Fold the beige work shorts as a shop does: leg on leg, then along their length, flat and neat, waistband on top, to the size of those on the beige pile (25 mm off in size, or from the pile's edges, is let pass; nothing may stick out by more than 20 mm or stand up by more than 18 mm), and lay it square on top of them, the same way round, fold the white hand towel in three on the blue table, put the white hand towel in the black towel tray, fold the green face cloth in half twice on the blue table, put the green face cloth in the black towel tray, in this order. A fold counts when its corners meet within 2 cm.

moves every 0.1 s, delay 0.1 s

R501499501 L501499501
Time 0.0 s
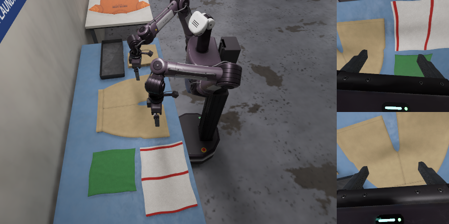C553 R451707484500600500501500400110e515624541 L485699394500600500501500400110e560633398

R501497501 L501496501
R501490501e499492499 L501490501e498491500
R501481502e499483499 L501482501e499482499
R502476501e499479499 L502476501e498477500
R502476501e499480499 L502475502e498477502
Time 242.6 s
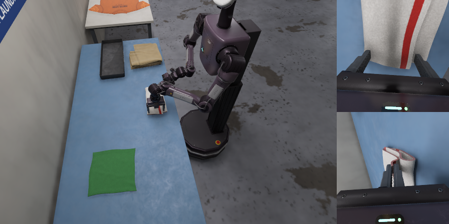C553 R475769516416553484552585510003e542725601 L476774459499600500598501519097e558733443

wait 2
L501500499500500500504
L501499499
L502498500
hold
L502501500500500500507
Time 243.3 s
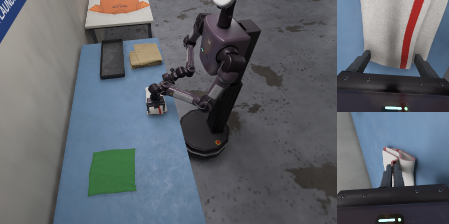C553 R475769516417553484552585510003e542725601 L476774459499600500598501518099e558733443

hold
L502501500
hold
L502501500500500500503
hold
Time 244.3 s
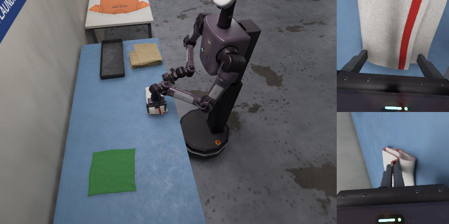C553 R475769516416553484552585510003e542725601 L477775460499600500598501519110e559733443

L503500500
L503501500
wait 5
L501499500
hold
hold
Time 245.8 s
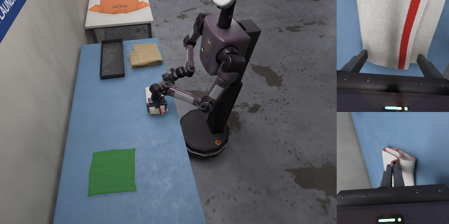C553 R475769516416553484552585510003e542725601 L478775460499600500598501519110e559733442

L501498499
hold
L500498500
L500497500
L501494500
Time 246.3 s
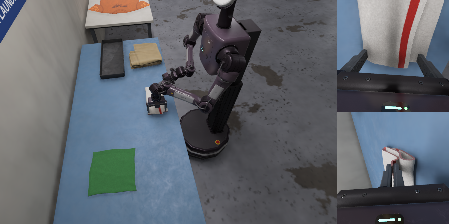C553 R475769516416553484552585510003e542725601 L478774460499600500598501519110e559733442

L502491500
L501490500
L501489500
L501489500
L501490499
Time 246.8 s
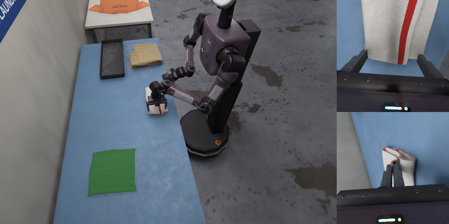C553 R475769516417553484552585510003e542725601 L478769460499600500598501518110e558732439

L501489500
L501489500
hold
hold
hold
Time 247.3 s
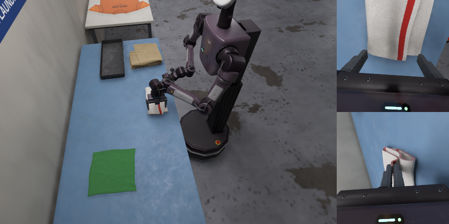C553 R475769516416553484552585510003e542725601 L478765460499600500598501519110e557731437

L501499500
L502499500500500500490
L504497499499500503500
L507494497499500507478
L509493497499500509500
L509494497498500509485
L509495497498500509500
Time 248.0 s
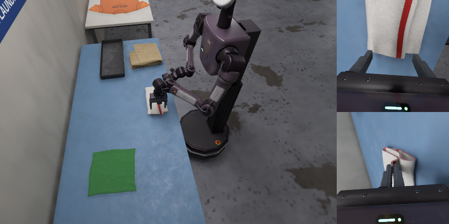C553 R475769516416553484552585510003e542725601 L480763459491600499598509518088e562732433

L510496497498500509487
L510497497498500510500
L510499497498500511491
L512501497498500511500
L513503497498500511490
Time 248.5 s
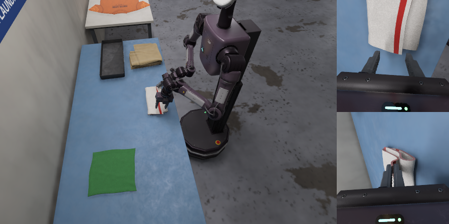C553 R475769516417553484552585510003e542725601 L485761457472596495594528518054e573733428

L513504498498500511500
L512505498498500512491
L510507499498500512500
L508507498497499511496
L504507497497499510500
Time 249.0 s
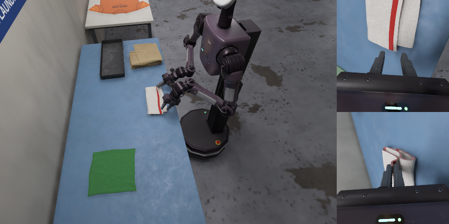C553 R475769516416553484552585510003e542725601 L491764456452587492586549516035e596736442

L500506497497500510500
L498506498498500509500
L498506499499500509496e521490519
L499506499499500509500e518491513
L499506500499500508500e514493506
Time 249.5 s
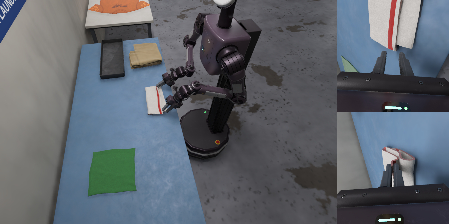C553 R475769516417553484552585510003e542725601 L491768454438577488576564515027e613732459

L499505500499500506500
L499505500499500505500
L498505499
L497505499500500502500
L497504499500500502500
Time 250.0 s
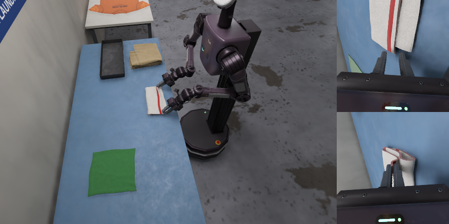C553 R475769516416553484552585510003e542725601 L490771454430570487569571513027e618729461

L498503500
L499501500499501501500
hold
hold
hold
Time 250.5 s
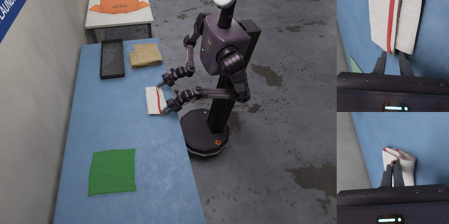C553 R475769516416553484552585510003e542725601 L489772454428568487567573512027e617730460

L496500499500499502500
L493500498500499503500
L493499498500500504500
L494499499499500504500
L496499499499500505500
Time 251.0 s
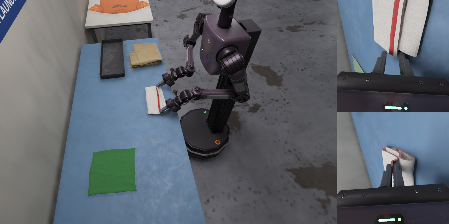C553 R475769516417553484552585510003e542725601 L486772453425565486564576513027e616730460

L497498500499500505500
L498498500499500505500
L498499500499500505500
L499499499499500504500
L500498499500500503500
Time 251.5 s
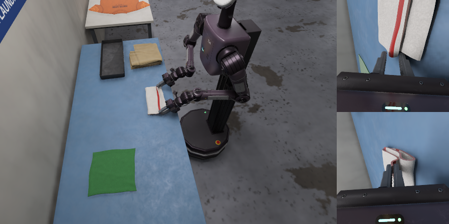C553 R475769516416553484552585510003e542725601 L484772453420558485557581511027e617730460

L500499500500500502500
hold
hold
L501499500500500500486
hold
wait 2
